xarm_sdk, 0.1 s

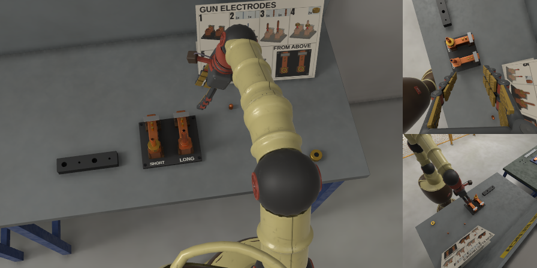R 578 -92 299, 16 25 -95, 85 -52 0, 62. Camera 38 174 1428, 35 -17 -92, -44 -90 0
arm.set_servo_cartesian([577.8, -91.7, 299.0, 180.0, -17.3, 58.4])
arm.set_gripper_position(399)

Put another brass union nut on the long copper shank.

arm.set_servo_cartesian([558.5, -143.0, 285.2, 179.8, -20.3, 54.0])
